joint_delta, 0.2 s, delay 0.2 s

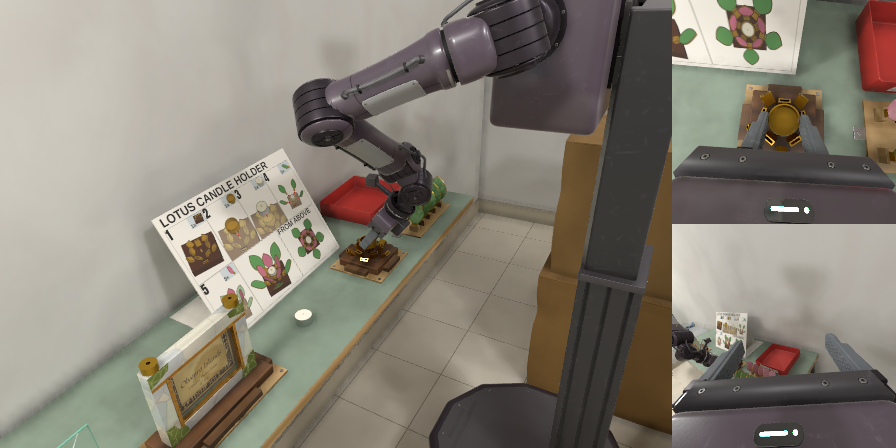R joints 73 127 -118 98 36 65 -86, 311 -530 397, 81 57 -12, 56 -82 -13, 110. L joints 70 21 -127 103 -33 -63 -26, 415 61 68, 61 0 -79, -1 -100 0, 42. Torso joints 879. Base. Camera -143 982 713, 51 -71 -48, -84 -54 -9

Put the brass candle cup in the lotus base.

L501504504505495499501490
